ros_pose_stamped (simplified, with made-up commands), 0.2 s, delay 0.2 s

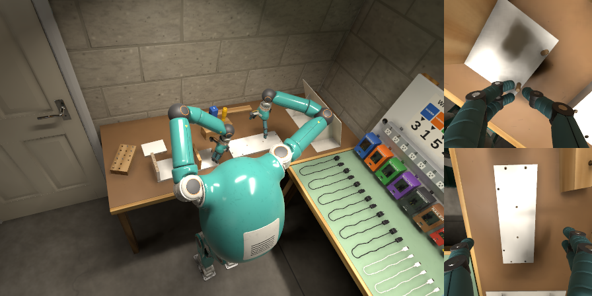R 370 -323 171, 0 0 -100, 100 -4 0, 126, tips 0 -81 142, 12 80 143, -12 80 143. L 325 -52 41, 2 11 -99, 51 -86 -8, 11, tips 0 15 146, 12 -14 147, -12 -12 146. Base. Camera -438 450 1234, 53 -36 -77, -43 -89 12
right_pose: {position: {x: 0.3701, y: -0.3235, z: 0.1707}, orientation: {x: 0.720, y: 0.694, z: 0.000, w: 0.003}}
right_gripper: {position: 0.1261}
right_thumb: {thumb_x: 0.0000, thumb_y: -0.0811, thumb_z: 0.1420}
right_index: {index_x: 0.0115, index_y: 0.0796, index_z: 0.1431}
right_middle: {middle_x: -0.0115, middle_y: 0.0801, middle_z: 0.1431}
left_pose: {position: {x: 0.3249, y: -0.0522, z: 0.0411}, orientation: {x: -0.964, y: -0.261, z: -0.025, w: 0.051}}
left_gripper: {position: 0.0114}
left_thumb: {thumb_x: 0.0000, thumb_y: 0.0154, thumb_z: 0.1457}
left_index: {index_x: 0.0115, index_y: -0.0137, index_z: 0.1472}
left_middle: {middle_x: -0.0115, middle_y: -0.0125, middle_z: 0.1461}
base: {forward: 0.0000, left: 0.0000, turn_left: 0.000}

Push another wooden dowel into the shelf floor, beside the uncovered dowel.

right_pose: {position: {x: 0.3701, y: -0.3237, z: 0.1707}, orientation: {x: 0.720, y: 0.694, z: 0.000, w: 0.003}}
right_thumb: {thumb_x: 0.0000, thumb_y: -0.0812, thumb_z: 0.1426}
right_index: {index_x: 0.0115, index_y: 0.0799, index_z: 0.1429}
right_middle: {middle_x: -0.0115, middle_y: 0.0810, middle_z: 0.1433}
left_pose: {position: {x: 0.3248, y: -0.0517, z: 0.0534}, orientation: {x: -0.964, y: -0.261, z: -0.025, w: 0.051}}
left_gripper: {position: 0.0142}
left_thumb: {thumb_x: 0.0000, thumb_y: 0.0161, thumb_z: 0.1456}
left_index: {index_x: 0.0115, index_y: -0.0150, index_z: 0.1473}
left_middle: {middle_x: -0.0115, middle_y: -0.0144, middle_z: 0.1461}
base: {forward: 0.0000, left: 0.0001, turn_left: 0.000}
